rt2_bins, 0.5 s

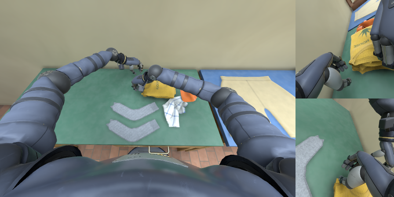R 509 84 881, 0 -1 -100, 47 88 0, 25, tips 15 27 124, 21 67 125, 4 67 126, -12 68 122, -28 70 110. L 674 108 887, 8 -16 -98, -45 87 -18, 28, tips 15 -25 124, 21 -68 125, 4 -68 125, -12 -69 121, -28 -71 109. Base. Head 3 58. Camera 120 4 1409, 53 3 -85, 5 -100 0

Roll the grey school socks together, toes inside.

0 103 99 159 131 128 117 177 128 128 128 128 129 128 128 129 128 128 129 128 128 128 128 107 169 155 132 129 138 176 128 128 128 128 128 128 128 127 128 128 127 128 128 128 128 128 128 128 128 128
